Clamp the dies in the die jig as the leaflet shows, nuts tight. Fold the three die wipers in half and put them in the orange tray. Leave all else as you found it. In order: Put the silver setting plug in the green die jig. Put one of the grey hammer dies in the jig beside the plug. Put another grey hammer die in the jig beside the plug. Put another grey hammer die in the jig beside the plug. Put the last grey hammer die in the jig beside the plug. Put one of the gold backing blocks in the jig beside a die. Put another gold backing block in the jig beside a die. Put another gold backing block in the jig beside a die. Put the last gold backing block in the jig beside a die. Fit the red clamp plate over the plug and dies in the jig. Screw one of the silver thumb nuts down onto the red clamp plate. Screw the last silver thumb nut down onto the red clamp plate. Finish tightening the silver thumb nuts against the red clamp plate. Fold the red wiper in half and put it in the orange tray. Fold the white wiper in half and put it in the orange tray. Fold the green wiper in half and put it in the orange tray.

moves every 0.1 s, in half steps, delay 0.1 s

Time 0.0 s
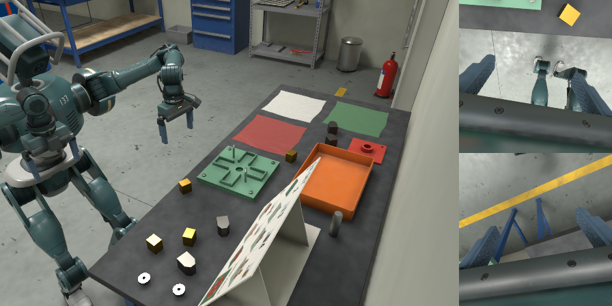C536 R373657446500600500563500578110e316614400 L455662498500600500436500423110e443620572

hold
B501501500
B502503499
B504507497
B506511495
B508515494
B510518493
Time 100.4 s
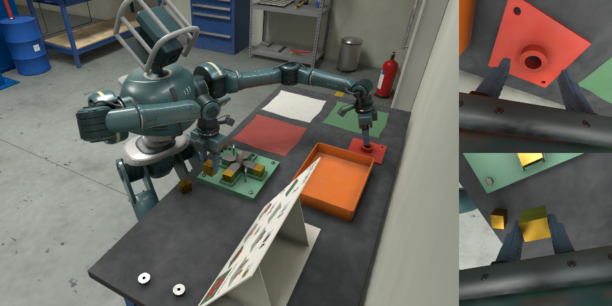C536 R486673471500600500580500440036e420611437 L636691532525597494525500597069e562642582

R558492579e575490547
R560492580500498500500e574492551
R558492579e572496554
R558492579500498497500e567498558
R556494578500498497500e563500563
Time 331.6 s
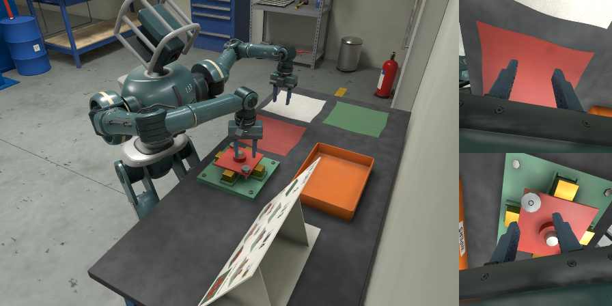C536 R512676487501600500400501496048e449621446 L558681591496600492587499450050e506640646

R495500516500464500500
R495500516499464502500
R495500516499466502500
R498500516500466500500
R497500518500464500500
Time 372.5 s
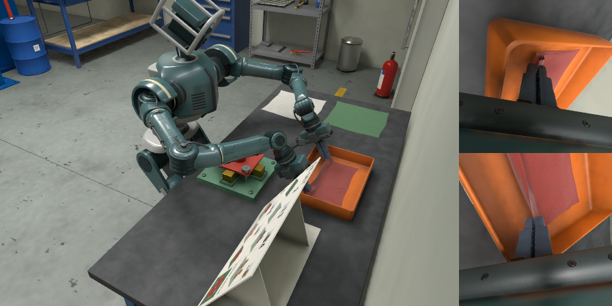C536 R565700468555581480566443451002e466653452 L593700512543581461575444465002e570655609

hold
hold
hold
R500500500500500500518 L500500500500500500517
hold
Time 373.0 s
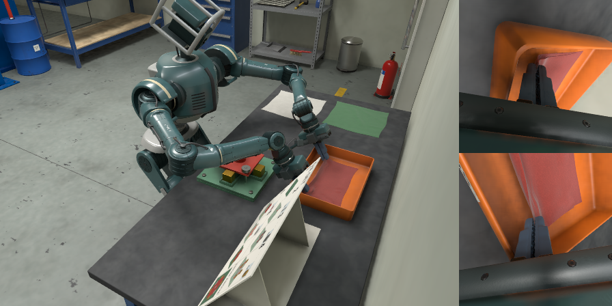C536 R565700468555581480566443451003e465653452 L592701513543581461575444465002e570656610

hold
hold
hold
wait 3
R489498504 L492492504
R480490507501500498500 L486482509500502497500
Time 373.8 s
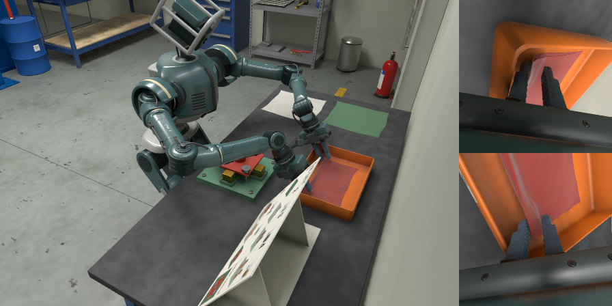C536 R564700469555581480566443451020e465653452 L592700513543582461575444465019e570655610

R473476512 L478470513
R471464515500500500500 L474462515500500500500
R472456517502500504500 L474456515502500504500
R475454513504500505500 L475454513502500504500
R478456513504498505500 L478456513502502507500
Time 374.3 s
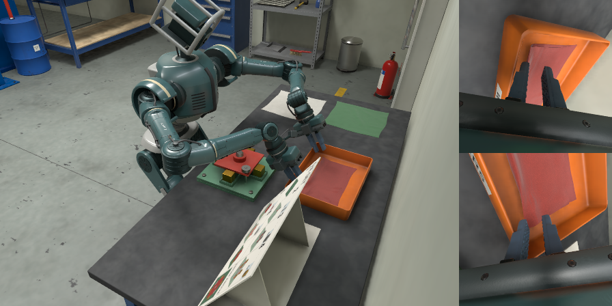C536 R557691472554582481567445450020e461649450 L585691517542582461575445464019e571651613

R478460516504498508500 L478458516504502508500
R478460519506498509500 L478462519507502510500
R480462523506498512500 L480462520509502512500
R483466522508498513500 L483468522508502513500
R489472522508500513500e509476504 L487472520506502512500
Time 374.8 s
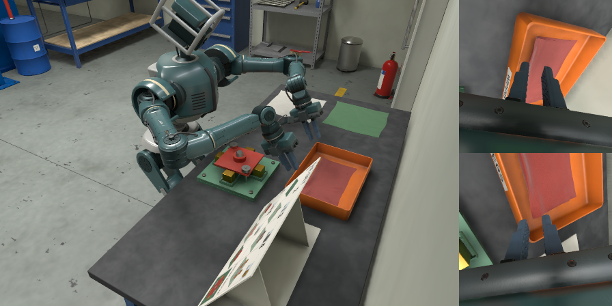C536 R552681477548587486572452449020e460644450 L580681521535587465578453460019e571647614

R492480517506500509500 L490480517506502509500
R493488512504500508500 L493486512505500506500
R495494506
hold
L500500500
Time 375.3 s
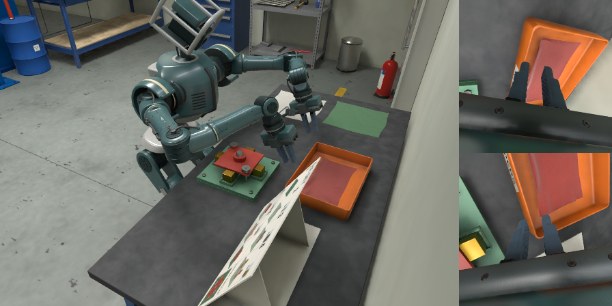C536 R550677480541590489575460448020e463640451 L578677524529590468581459458019e571644615

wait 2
B500502500
B500506501
B500510502
B500515503
B500519503
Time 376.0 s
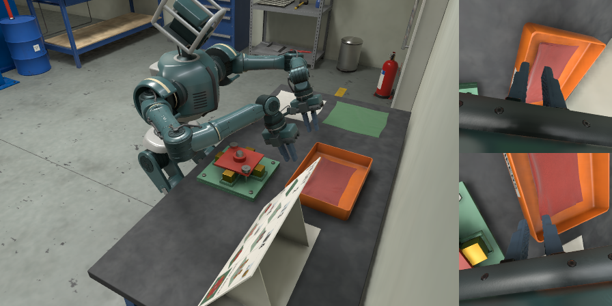C536 R553677484542590490575459448020e465640454 L581677528529590468581459458019e573644619

B500523504
B499526505
B499529505
B499532505
B500534506
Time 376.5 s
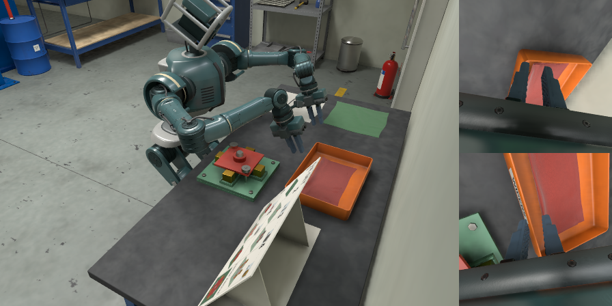C536 R561677496542590490576459449020e473640463 L588677541530590469582459459019e578644630

B500536507
B500538507
B499539507
B499539507
B499539507
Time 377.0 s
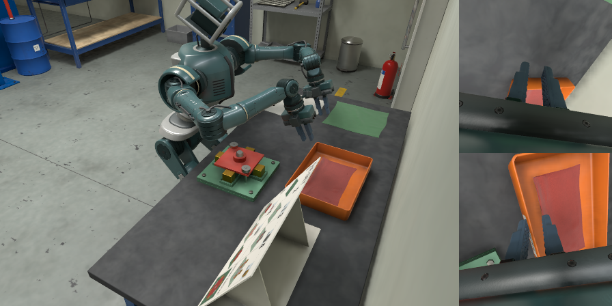C536 R574677517542590491577459451020e488640484 L600677563530590470583459461019e589644653

B500539507
B500538506
B500536506
B499535506
B499532506
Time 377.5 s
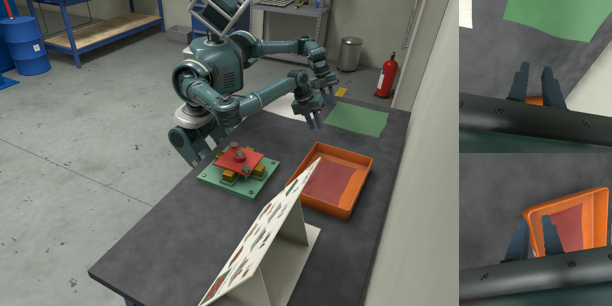C536 R586677537542590492578459453020e501640501 L611677583531590470584459463019e597644673

B499530505
B500526505
B500523504
B500519504
B500516503
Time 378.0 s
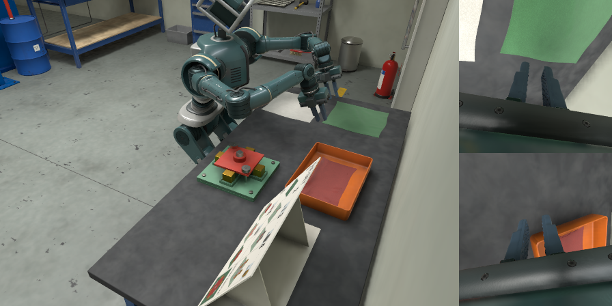C536 R593677550542590493579460454020e508640512 L618677596532590471584459465019e602644685

B500511502
B500507501
hold
hold
hold
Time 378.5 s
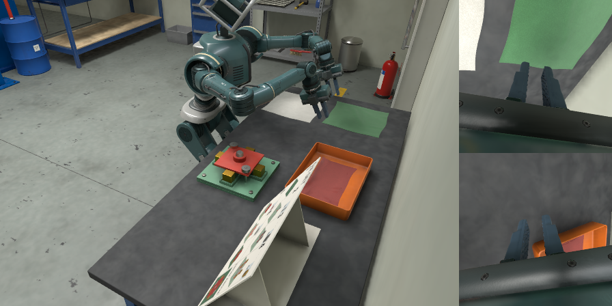C536 R596677554542590493579459455020e511640517 L620677601532590471584459465019e604644691

hold
hold
R494500515502500504530 L497502518502502504530
R486498535504502508500 L491502536503506510500
R478498559506502512500 L485504556505508514500
R472502574506502515500 L478504569506508515500
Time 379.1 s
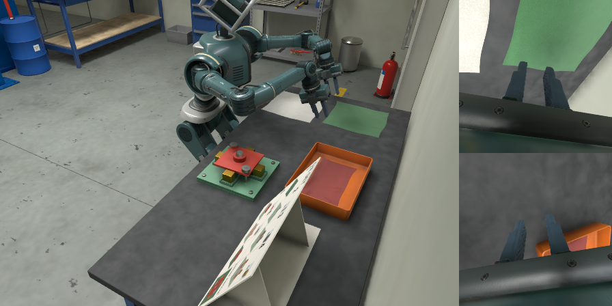C536 R594677557540592494580462454034e513640517 L619677604528592472585462463029e604644694

R468506579508504516500 L476504575508506516500
R465508579508504516500 L473506575510506517500
R465508576509502514500 L471510571510508517500
R463510575509502514500 L470510570509508514500
R463512572509502514500 L468512569509506514500
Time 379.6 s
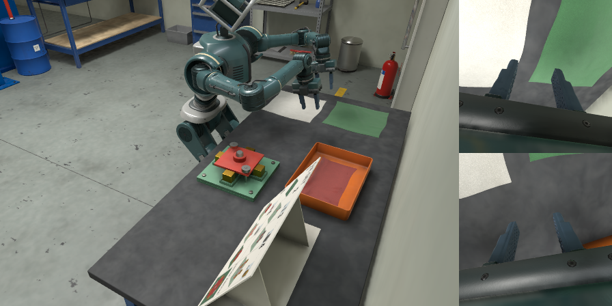C536 R585679579526597501583478449050e523639524 L612679625512597477586478454049e600645712

R463514572509500514500 L468514569509504514500
R458518576509500514500 L462518569509504514500
R452522577509500514500 L457522573508506513500
R450530575508500513500 L453530572508506513500
R451536571508500513500 L455536569508504513500
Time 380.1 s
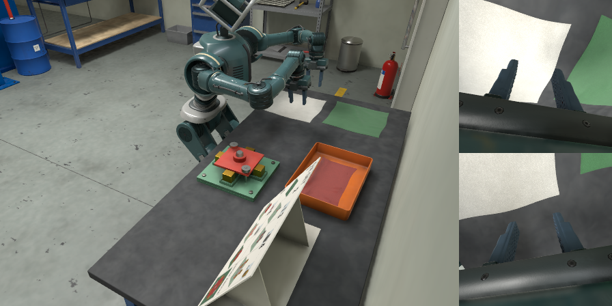C536 R574684598513599508585493447050e530642531 L602684644500599484586492449049e592647727

R462544557506500509500 L463544555507502510500
R473550539504500505500 L475548539504502508500
R485556524e507524510 L486554522
R493558512 L494558511e489506512
R498552503 L496552505e494506505
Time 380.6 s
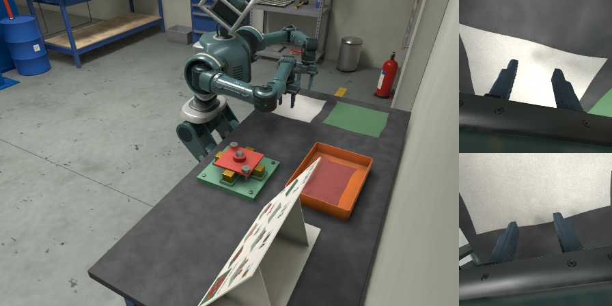C536 R567696610508599511585499447050e534648535 L595697655492599488585500447049e586650736

R500538500 L500538503
R500520500
L502506501
R500500500
hold
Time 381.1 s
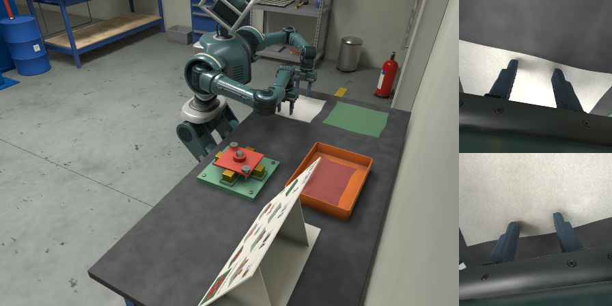C536 R567703610508599512585500447050e533651535 L595703655492599488585500447049e585651736

hold
R500502500 L498502499
R499504502 L497504500
R498506503 L496506502
L497506500
R499506502 L498506499
R500506500 L498506499
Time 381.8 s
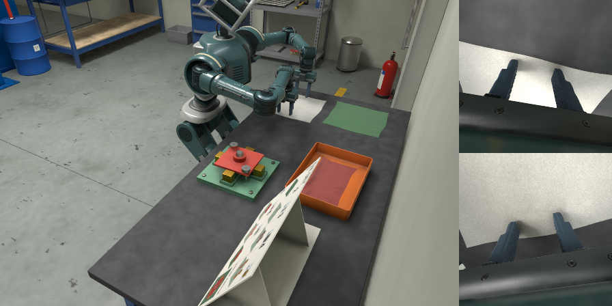C536 R566704611508599511585499447050e534651535 L595704655493599488585500447049e585651736

R500506500 L500506500
R500506500 L500506500
hold
hold
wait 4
R500506500500500500490 L500506500500500500490
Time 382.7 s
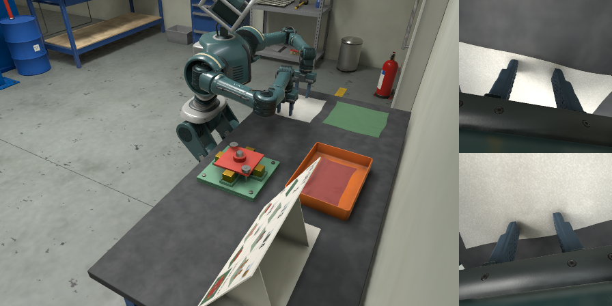C536 R566705611508599512585500447050e533652535 L595705655493599488585500447049e585651736

R500506500500500500490 L500506500500500500490
R503506500500500500490 L500506500500500500490
R504506498500500500490 L500506500500500500490
R504506498498500499490 L500506500500500500490
R501504498498500499490 L500504500500500500490
